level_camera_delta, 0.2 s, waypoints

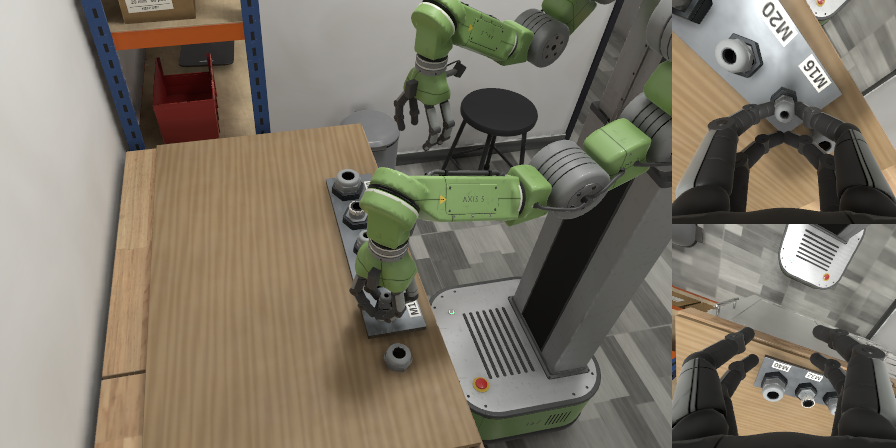R 186 700 942, 0 100 0, 56 0 -83, 65, tips 18 -40 147, 18 40 147, -18 40 147, -18 -40 147. L 85 771 547, 0 100 0, 85 0 -52, 16, tips 19 16 147, 18 -16 146, -18 -5 143, -18 6 143. Base. Camera 832, 1 72 69, 100 -1 0

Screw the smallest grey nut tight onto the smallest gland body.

R500500500499500501499t500500500i500500500m500501500 L492502514500615501486t500483493i500525489m500513493r500487493 B501500500
